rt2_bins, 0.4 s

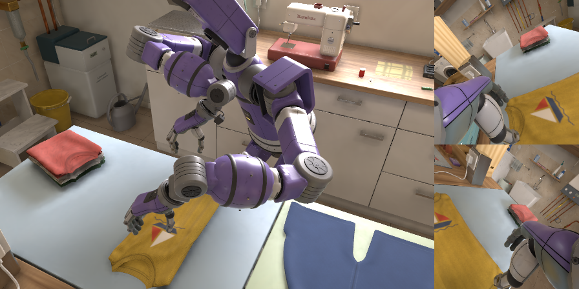R 338 82 140, 0 0 -100, 81 -59 0, 59, tips 15 9 124, 21 84 125, 4 84 125, -12 85 122. L 556 301 141, 0 0 -100, -71 71 0, 60, tips 15 -9 124, 21 -84 125, 4 -84 125, -12 -85 121. Base. Camera 751 883 850, -43 -66 -61, -84 55 0

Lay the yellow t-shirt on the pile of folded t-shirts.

0 149 127 124 128 129 178 96 128 128 128 128 128 128 128 128 128 128 128 128 104 133 124 129 127 160 95 128 128 128 128 128 128 128 128 128 128 128 128 128 128 128
